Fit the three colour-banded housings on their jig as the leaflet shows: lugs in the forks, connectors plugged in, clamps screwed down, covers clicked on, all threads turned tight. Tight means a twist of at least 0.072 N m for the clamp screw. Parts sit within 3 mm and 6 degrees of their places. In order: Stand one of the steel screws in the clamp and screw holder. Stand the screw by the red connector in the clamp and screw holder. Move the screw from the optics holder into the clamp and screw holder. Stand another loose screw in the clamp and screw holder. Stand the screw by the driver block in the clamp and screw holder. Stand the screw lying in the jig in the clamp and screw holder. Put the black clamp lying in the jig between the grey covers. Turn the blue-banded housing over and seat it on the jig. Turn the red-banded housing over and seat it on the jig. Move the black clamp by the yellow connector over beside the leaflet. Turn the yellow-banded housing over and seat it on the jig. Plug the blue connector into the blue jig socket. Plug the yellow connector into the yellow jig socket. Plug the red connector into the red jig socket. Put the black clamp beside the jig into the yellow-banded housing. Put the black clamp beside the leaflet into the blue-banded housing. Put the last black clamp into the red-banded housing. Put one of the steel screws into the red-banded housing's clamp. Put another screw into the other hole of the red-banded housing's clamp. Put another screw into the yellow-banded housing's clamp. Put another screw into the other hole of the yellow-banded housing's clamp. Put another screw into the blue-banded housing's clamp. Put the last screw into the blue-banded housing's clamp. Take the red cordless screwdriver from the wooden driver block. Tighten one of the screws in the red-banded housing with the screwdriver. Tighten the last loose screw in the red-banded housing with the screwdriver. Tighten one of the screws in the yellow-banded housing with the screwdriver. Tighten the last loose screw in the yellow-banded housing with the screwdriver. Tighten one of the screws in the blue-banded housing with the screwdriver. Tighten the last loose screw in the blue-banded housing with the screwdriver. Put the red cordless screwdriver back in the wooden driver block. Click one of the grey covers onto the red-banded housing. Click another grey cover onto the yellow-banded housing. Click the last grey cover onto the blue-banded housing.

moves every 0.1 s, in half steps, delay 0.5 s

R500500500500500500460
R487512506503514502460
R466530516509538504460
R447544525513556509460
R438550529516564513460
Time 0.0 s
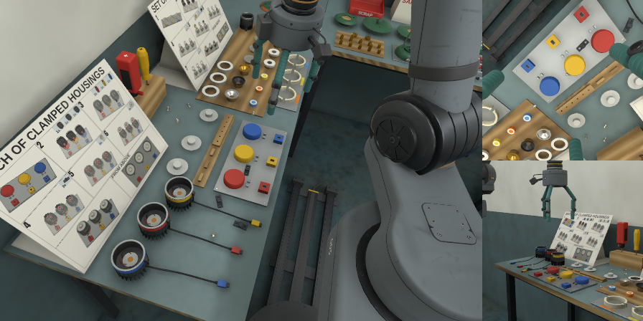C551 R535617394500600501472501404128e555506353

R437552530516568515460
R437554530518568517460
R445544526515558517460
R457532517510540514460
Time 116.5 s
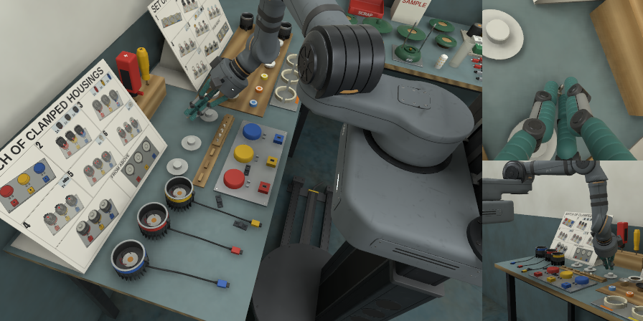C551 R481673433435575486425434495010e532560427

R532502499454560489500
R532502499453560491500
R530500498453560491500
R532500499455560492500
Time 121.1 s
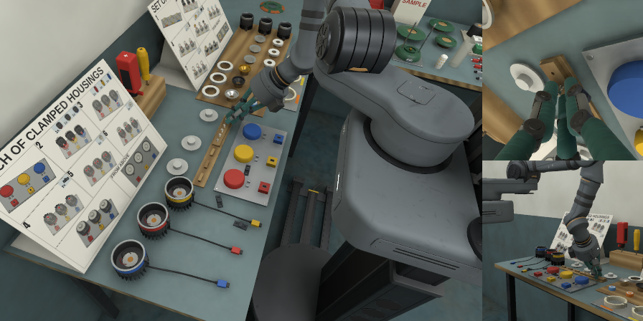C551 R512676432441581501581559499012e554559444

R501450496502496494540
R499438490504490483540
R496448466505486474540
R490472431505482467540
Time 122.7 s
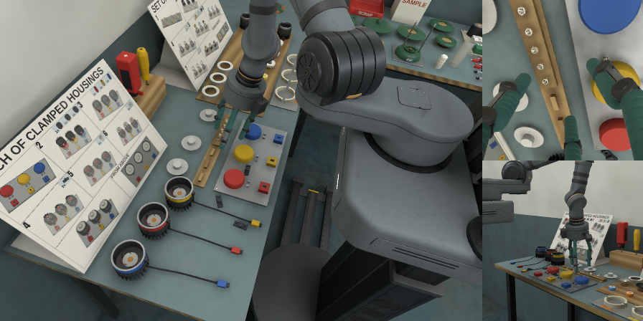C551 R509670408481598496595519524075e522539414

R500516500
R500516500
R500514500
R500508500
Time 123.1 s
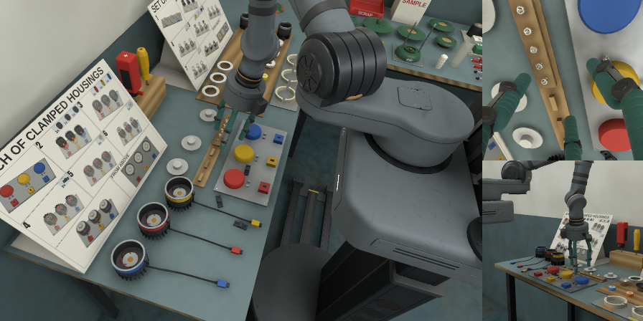C551 R509671408482598496595519524075e521539414

R501502498
R507500497
R514500497
R520500494
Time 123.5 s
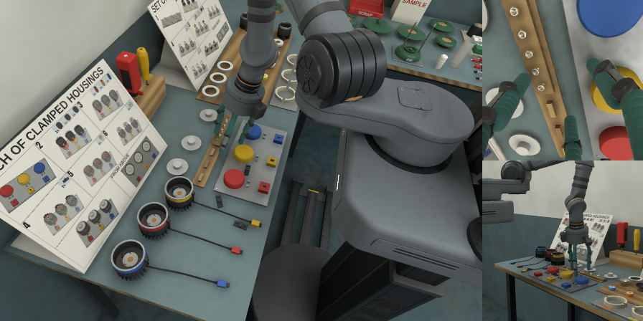C551 R509675408482598496595519524075e521543415

R524500492
R529500488
R529500488
R518500490
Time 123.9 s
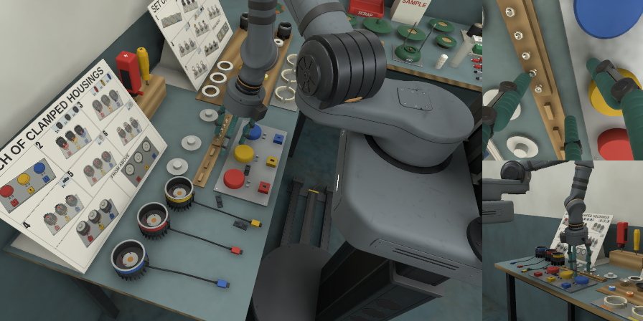C551 R511676408482598496595519524075e522544415

hold
R499492502
R497482501
R497476501
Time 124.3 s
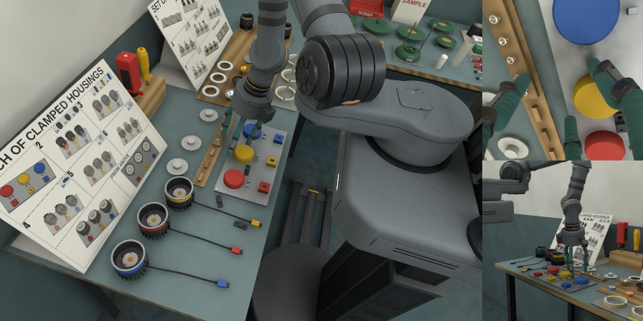C551 R516676406481598496595519524075e528545416

R497478501
R497488501
hold
hold
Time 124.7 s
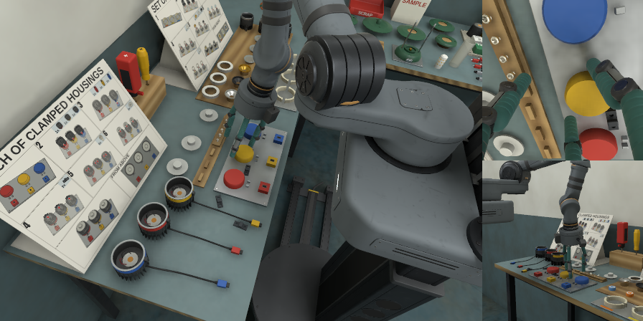C551 R517674406482598496595519524075e528543415

R512486503506478494460e508480467
R526474508512452489460
R542482509513440484460
R552500512512438482460
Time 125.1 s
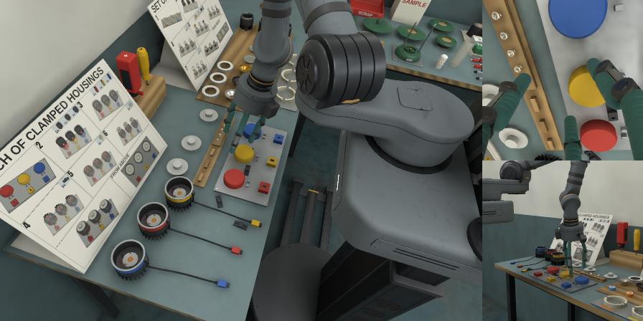C551 R516671406482598496595519524075e528540414

R543520511509442482461
R526530505507452483500
R511520502505472489500
R502506501
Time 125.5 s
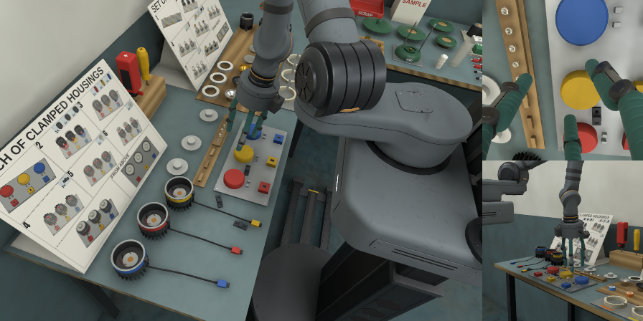C551 R522667407489599498585510551064e530535406

hold
R501500503501500498500
hold
hold
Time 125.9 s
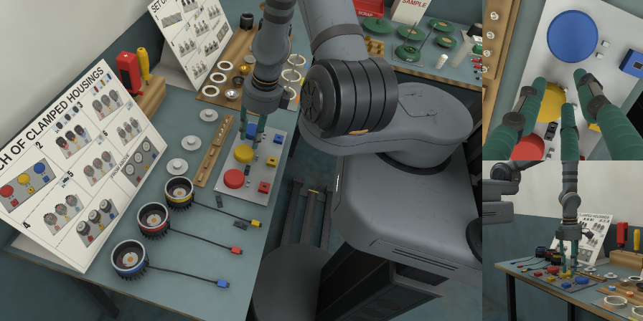C551 R528672408499600501565500576034e531539400

R506508499500502500500
R511516498500504500500
R509518497500504500500
R502516497
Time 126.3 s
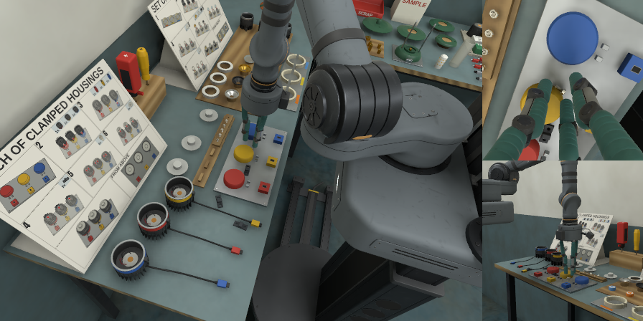C551 R528672409500600502564498577025e530540397

R500514500
R500514500
R500512500
R500510500
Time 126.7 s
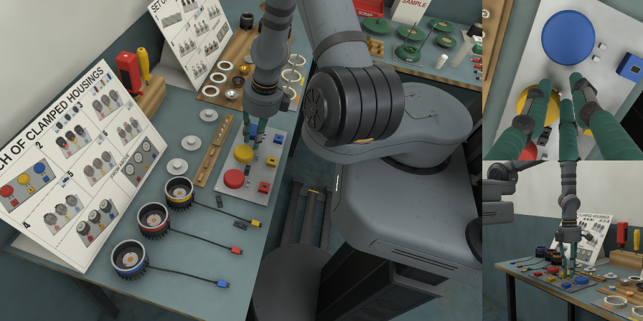C551 R530675408500600501565499576025e531543397

R500506500
R499504502500500500487
hold
R497506501
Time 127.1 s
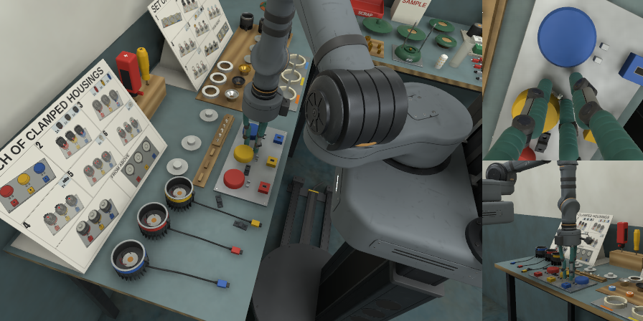C551 R529678408501600502565499576025e531546397

hold
hold
hold
hold
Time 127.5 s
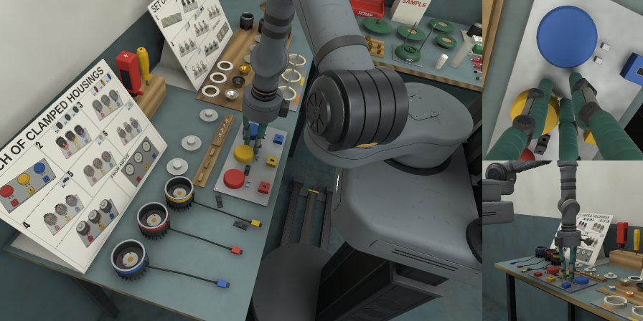C551 R529678408501600501565499576020e531546397

R499506502500500500505
hold
hold
R499506502503500499500
hold
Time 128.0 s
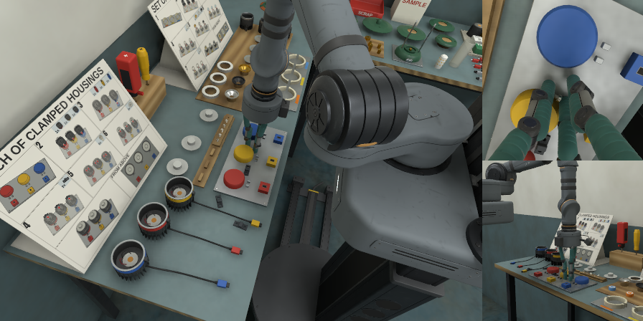C551 R529678408501600501565499576017e531546397

hold
hold
R499502504
R504498508
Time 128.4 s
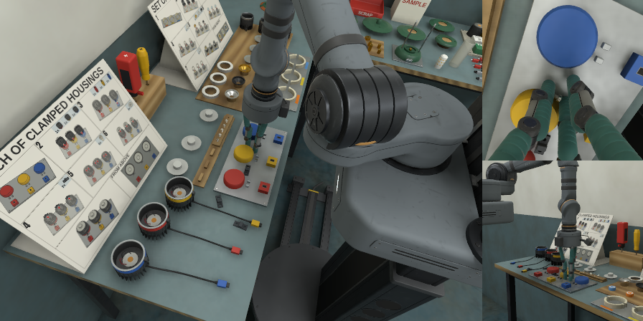C551 R529678408501600501565499576017e531546397

R514496512
R523494513
R531496508
R534500503
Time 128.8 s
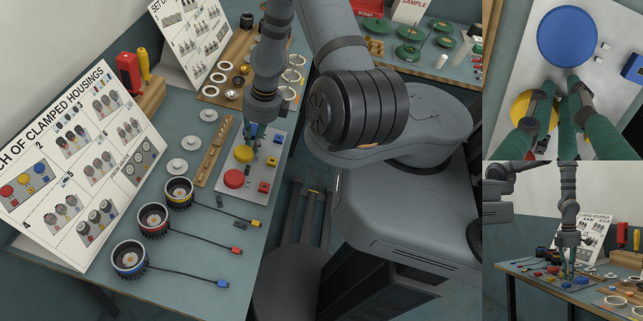C551 R530678408501600501565499576017e531546397

R527504499
R516508498
R507506500
R502502501500500500510
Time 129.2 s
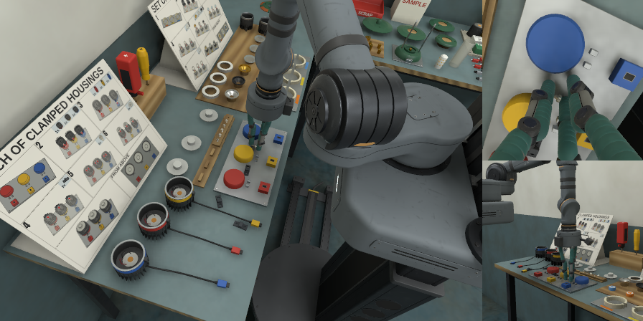C551 R534677410501600502565498576017e535545398

R499502502500500500508
hold
hold
hold
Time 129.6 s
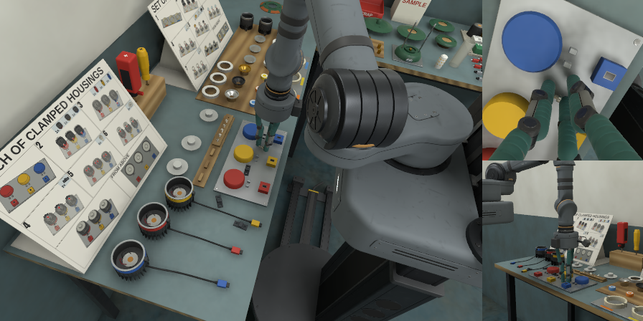C551 R538678410500600501565499576017e539546398

hold
hold
hold
R500486500
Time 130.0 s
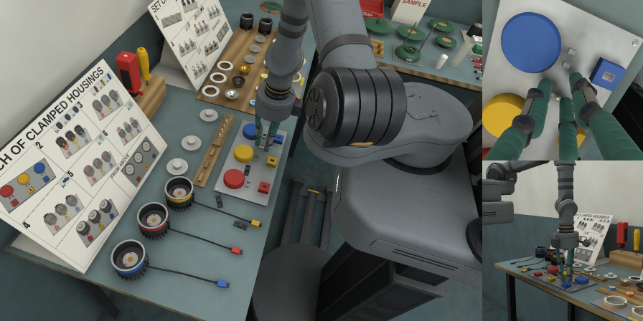C551 R538678410501600501565499576025e539546399

R500470500501500498500
R500460500
R500462500
R502478501
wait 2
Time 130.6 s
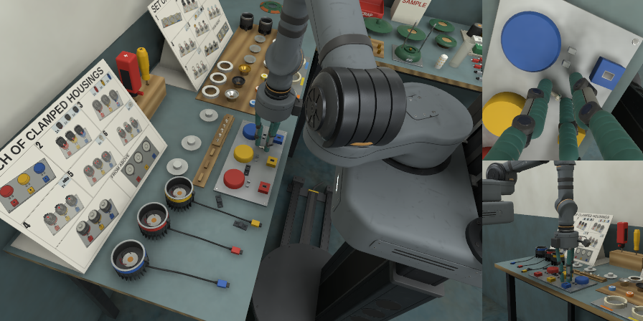C551 R538677410501600501565499576025e539545399

hold
B500501500
B500509500
B500522500
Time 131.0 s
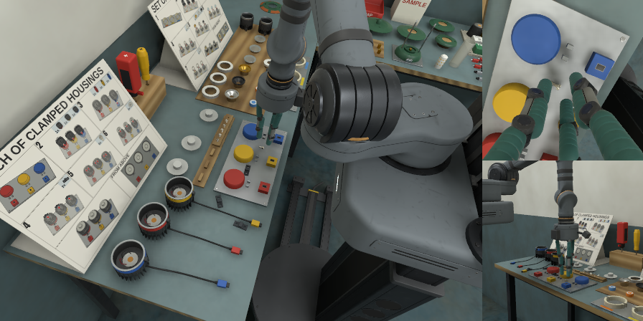C551 R538670410501600502565497576026e538538398

B500537500
B500549500
B500556500
B500556500
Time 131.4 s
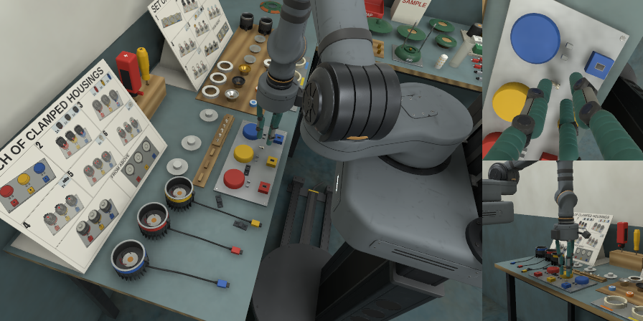C551 R538670410501600502565498576026e538538398

B500551500
B500542500
R501500503 B500529500
B500513500
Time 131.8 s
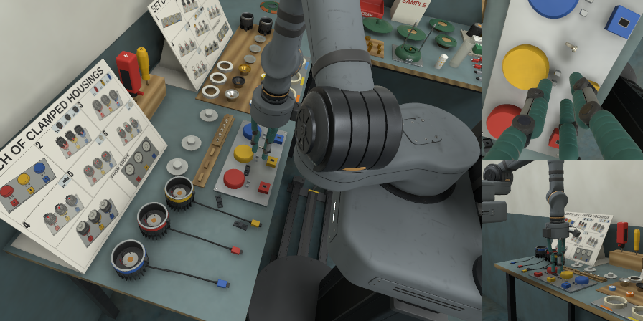C551 R533670390501600502565498576026e533538378

hold
hold
R502488508504476508494 B500501500
R502474511509452515500
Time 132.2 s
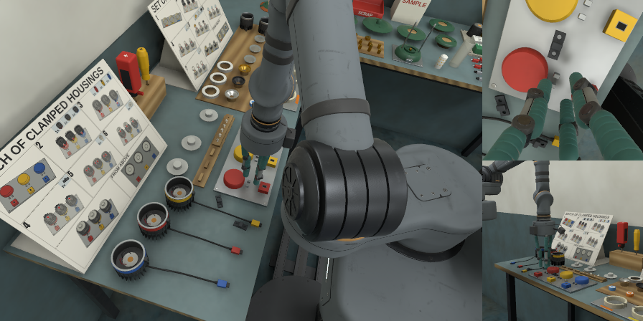C551 R527670373501600502565497576026e528538363

R511478524514440519500
R517492543516438520500
R519500551518438519500
R519500551522438517500
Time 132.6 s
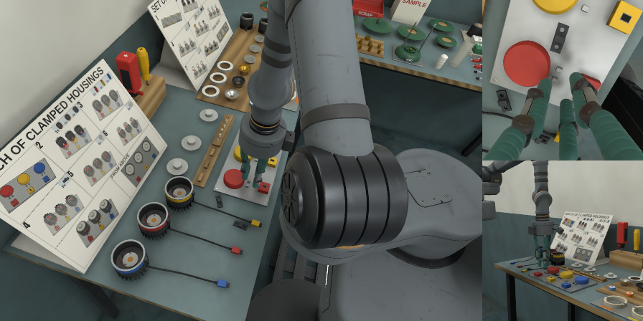C551 R527669373499600503560498580026e529537359

R520498546525438516500
R520498549528440516500
R521498552530442513500
R522498550533442512500
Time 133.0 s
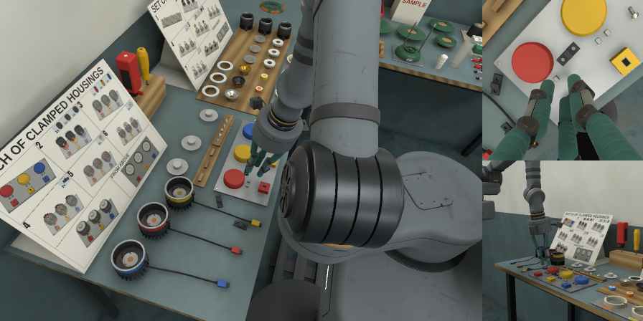C551 R530666380482598511519493598020e542536360

R520498549536444511500
R521500548538446511500e553540506
R517506543542446509500e551548510
R513514535542448509500e548554510
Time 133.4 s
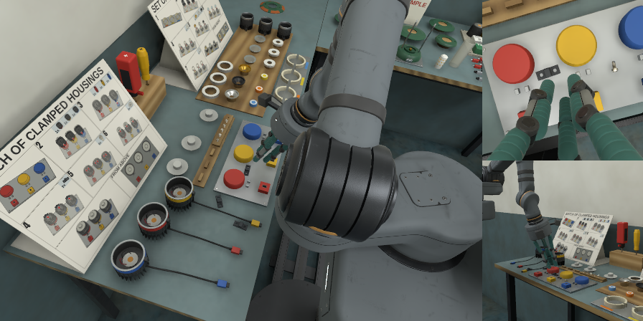C551 R535666390466592518475473593020e555541363

R507524522541456508500e546558511
R503528509536464504500
R499518504522480503500e521536504
Re510512507
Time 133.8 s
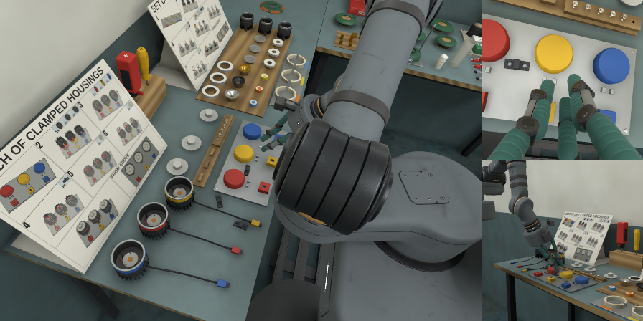C551 R539666400450583525444447563020e566549365

hold
hold
R495506511
R491514521
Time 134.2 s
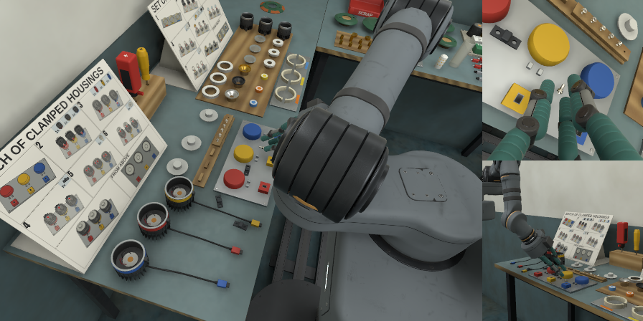C551 R540671403440574529433433532020e574560367

R490518519
R494518513
R498518506
R500516500
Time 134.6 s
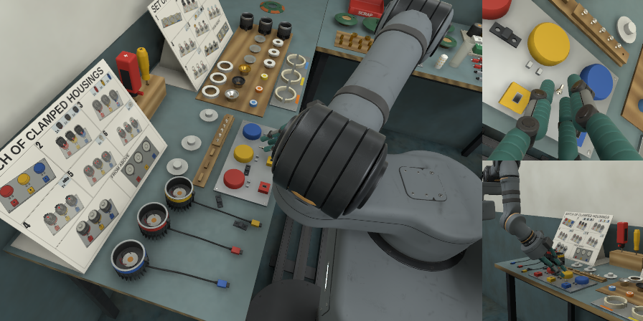C551 R540671404440574529433433532020e574560367

R500512500
R500508500
hold
R500506500501500498488
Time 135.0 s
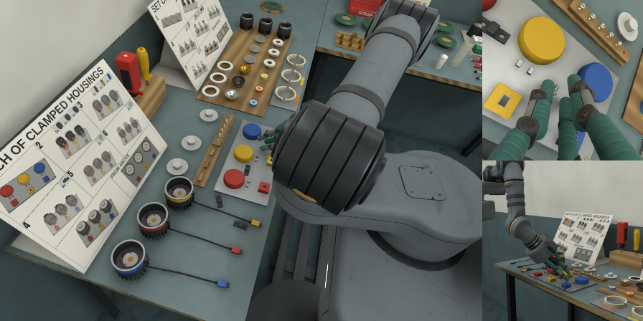C551 R538675407440574529433433532020e572563370

R500508500
hold
R501508503
R499506502498500499500
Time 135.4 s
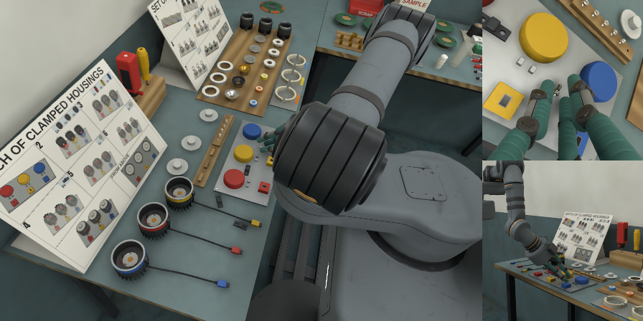C551 R538676407440574529433433532019e573566370

hold
hold
hold
hold
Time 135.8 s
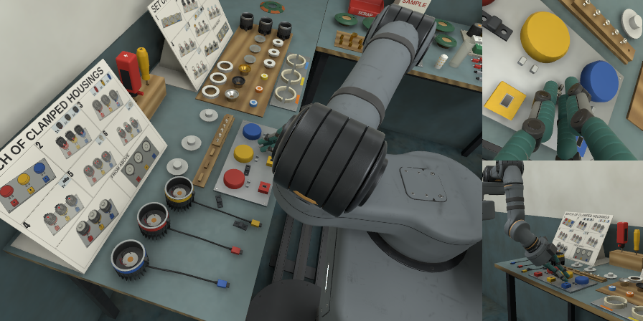C551 R538677407440574530433433532011e573566370

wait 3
R499486502
R499468502497502501500
R499460502484518506500
R495462504466534511500
R487476516454544515500
R478492526449552516500
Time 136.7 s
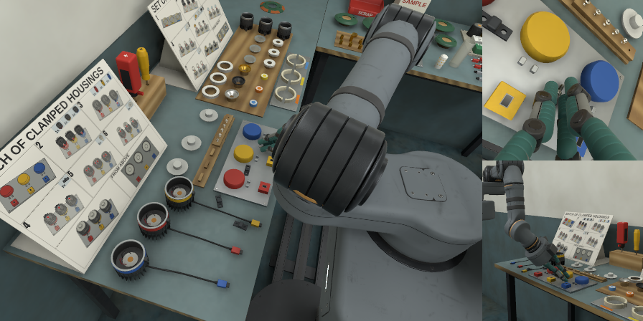C551 R538677407440574529433433532010e572565370

R474500533447556515500
R472500535448556514500
R471498533448556514500
R471500533449558512500
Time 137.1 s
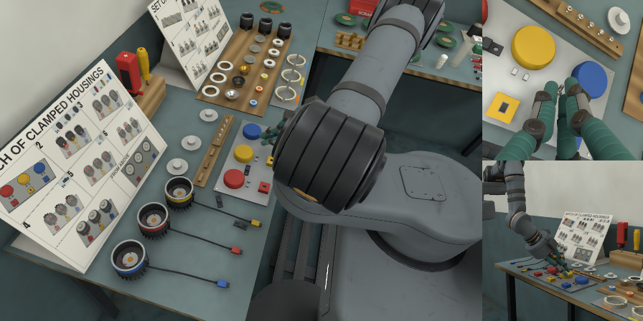C551 R537669408441576527444437554010e571556373

R471500536450558510500
R471500536448558509500
R472500535450560508500
R472500535451560506500
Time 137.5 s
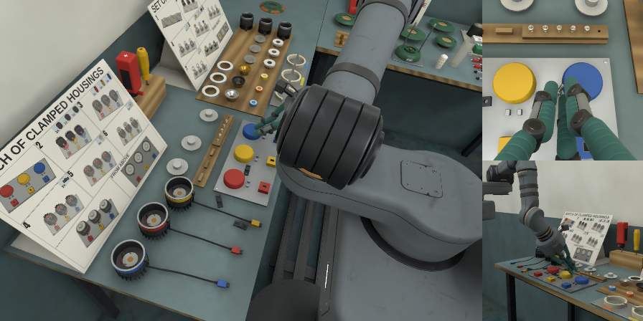C551 R532668415442579521481462590010e566554384

R471500533451560506500
R472500535451562506500
R471500536452562504500
R471500533453562502500
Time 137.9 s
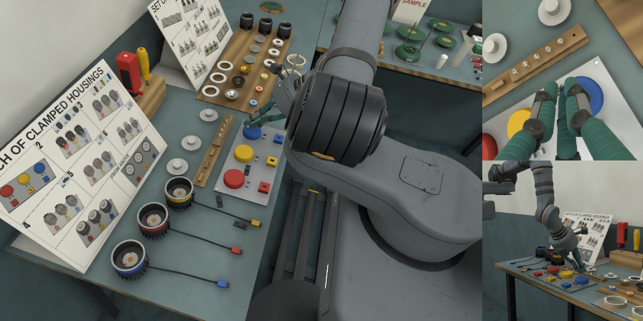C551 R525668423444581515525500597010e560552395

R474506528453562502500
R479514525454562501500
R489520517458556499500
R495522508465548499500
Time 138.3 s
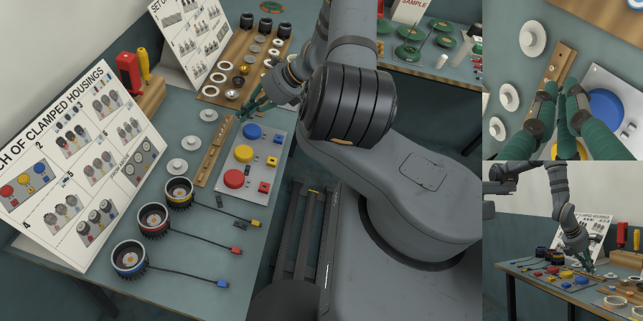C551 R520668429446583510559530575010e556552402

R498516503479530498500
R498506499493510500500
R500500500
hold
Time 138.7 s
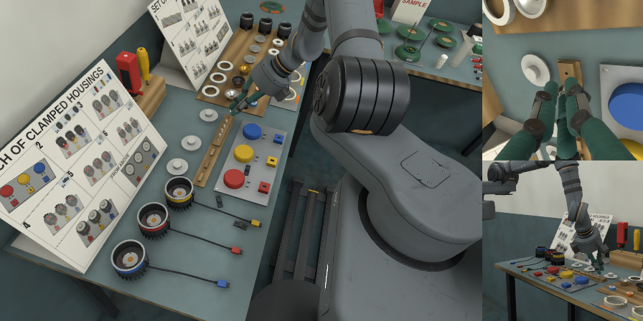C551 R514671436448585504584551520010e552555409

hold
hold
hold
hold
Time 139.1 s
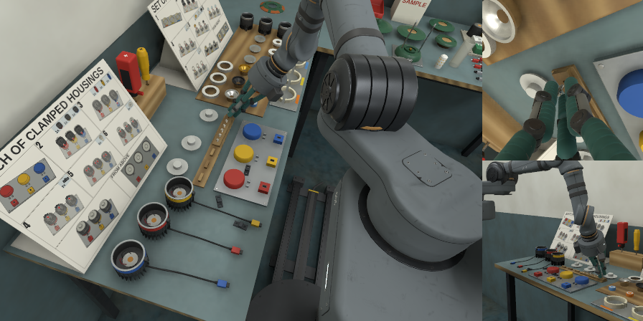C551 R514673437449586501586551498010e552557410

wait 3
R500502500501500498500
R498506499501500496500
R498506499500500493500
R498506499502500494500
hold
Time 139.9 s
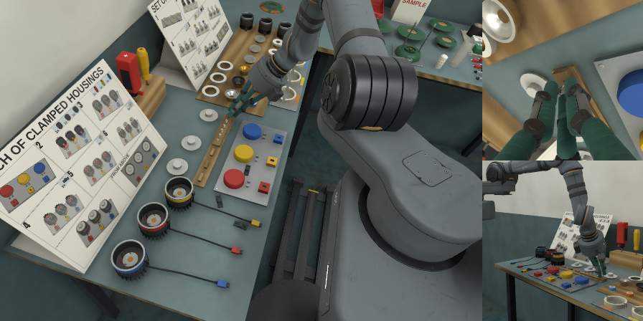C551 R514673437449586501586551498010e552557410

hold
hold
R500502500
R500504500
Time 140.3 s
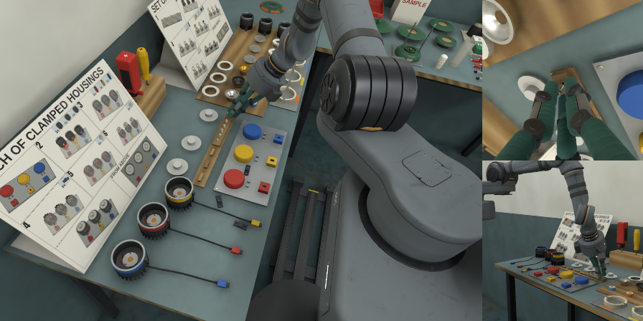C551 R514674437452588502588548499010e550556410

hold
hold
R500502500
hold
R500504500
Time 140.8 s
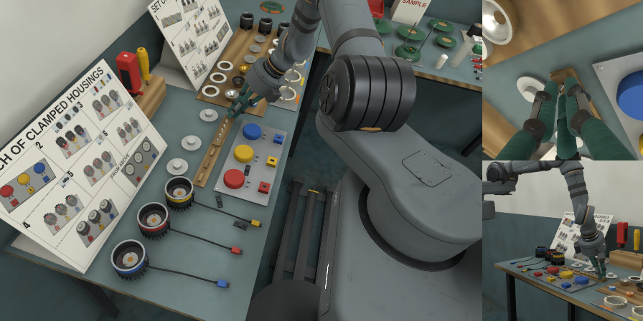C551 R513675437452588502588548499010e550557410

hold
hold
hold
hold
hold
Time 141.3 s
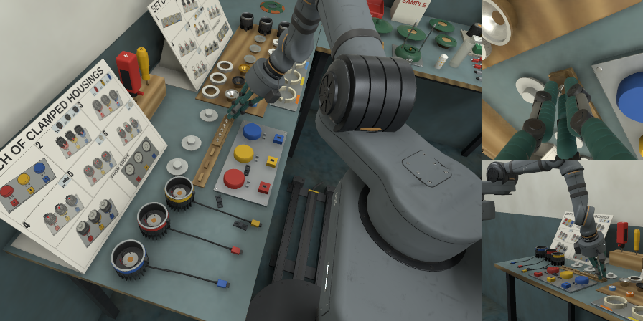C551 R513675437452588502588548499010e550557410

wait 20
R500500500500500500508
hold
hold
hold
R500490500
R500470500
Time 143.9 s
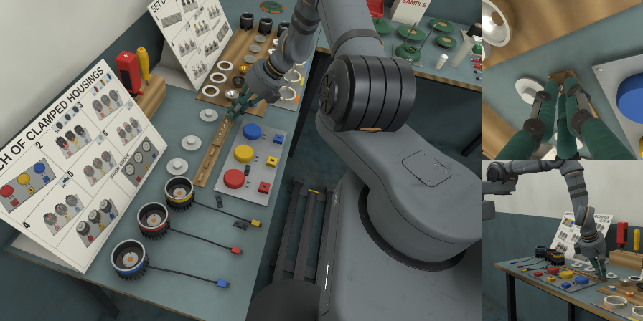C551 R513676437452588502588548499012e550558410

R500458500507486497500
R501462498520458494503
R500472493532436492500
R503484485534430491500
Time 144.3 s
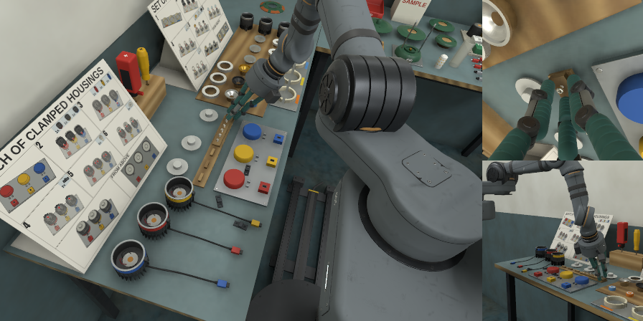C551 R513675437452588502588548499018e550558410

R504494476534430491500
R505498470533428490500
R505500467532426492500
R505502467530426491500
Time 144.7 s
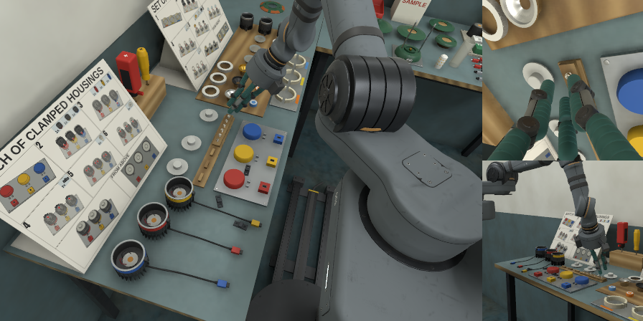C551 R514667436455589502586542529021e548549407

R505502467530428491500
R506500468530426491500
R506500466527426492500
R505502467525426490500
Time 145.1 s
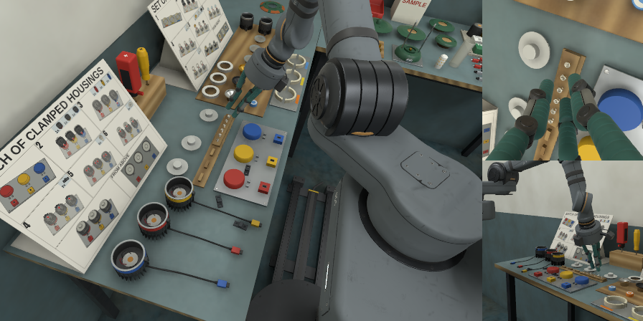C551 R515666431460592502558523578021e545545403

R505502467525424490500
R506500468523424491500
R505500467523424491500
R506500468523424491500
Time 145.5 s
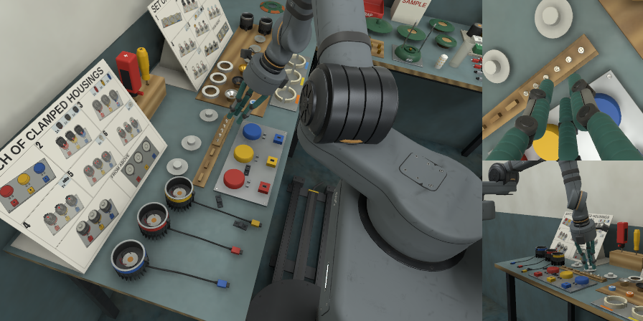C551 R516666423465594502508501600021e542543398

R506502466520424492500
R506502466518424490500
R505500467518424490500
R505500470518424490500
